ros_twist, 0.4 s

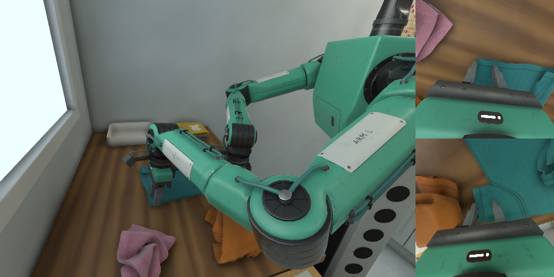R 418 173 796, 1 0 -100, 17 -99 0, 35. L 650 261 796, 12 8 -99, 57 -82 0, 35. Base. Camera 439 717 1227, 13 -90 -41, -98 -17 8

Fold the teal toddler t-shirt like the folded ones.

right_twist: {linear: {x: -0.002, y: -0.002, z: -0.011}, angular: {x: 0.00, y: 0.00, z: 0.00}}
right_gripper: {position: 0.035}
left_twist: {linear: {x: 0.001, y: -0.001, z: -0.011}, angular: {x: 0.00, y: 0.00, z: 0.00}}
left_gripper: {position: 0.035}
cmd_vel: {linear: {x: 0.000, y: 0.000}, angular: {z: 0.000}}
